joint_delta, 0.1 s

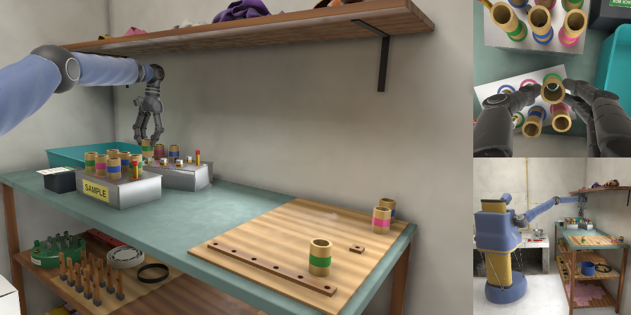R joints -53 147 -23 32 -35 98 82, 800 -880 175, -8 15 -99, 92 40 -1, 35, tips 0 -30 176, 15 28 178, -15 28 178. Torso joints 390. Base. Camera -522 -526 372, 85 -49 -19, -50 -87 2

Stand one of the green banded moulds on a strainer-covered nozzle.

R511497510530525469529485t500512497i500491498m500491497 T501 B500500500
